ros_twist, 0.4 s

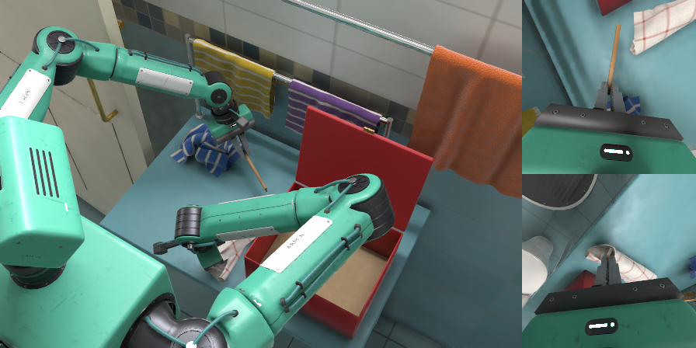R 386 -23 67, 20 0 -98, 54 83 11, 2. L 671 68 97, -2 -38 -93, -84 51 -18, 7. Base. Camera -87 -480 1328, 48 31 -82, 53 -85 -1

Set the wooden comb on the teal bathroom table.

right_twist: {linear: {x: -0.001, y: 0.001, z: 0.000}, angular: {x: 0.00, y: 0.00, z: 0.00}}
right_gripper: {position: 0.005}
left_twist: {linear: {x: 0.011, y: 0.017, z: -0.023}, angular: {x: -0.22, y: -0.24, z: 0.53}}
left_gripper: {position: 0.005}
cmd_vel: {linear: {x: 0.000, y: 0.000}, angular: {z: 0.000}}
